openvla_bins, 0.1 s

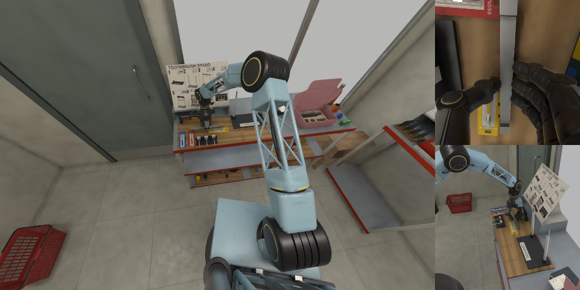R -82 -143 1082, 0 58 82, -17 -81 57, 15, tips 0 -22 175, 30 16 178, 0 16 178, -30 17 178. Base. Camera 843, 0 -57 -82

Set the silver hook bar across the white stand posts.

129 125 124 128 128 128 1 128 128 128 128 128 128 128 128 128 128 128 128 128 128 128
